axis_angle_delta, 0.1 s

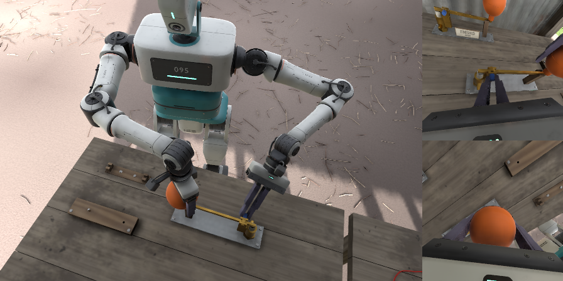R 502 60 136, 0 0 -100, -80 -60 0, 99. L 512 266 99, 63 -37 -68, -17 -92 34, 13. Base. Camera 862 163 972, -58 -4 -81, -12 99 4

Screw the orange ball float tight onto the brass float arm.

right position: 0.0 0.0 0.0; rotation: 0.00 0.00 -1.00 1.4; gripper: 9.5
left position: 0.1 0.0 0.0; rotation: -0.13 -0.78 0.61 0.1; gripper: 0.0
base: 0.0 0.0 0.0
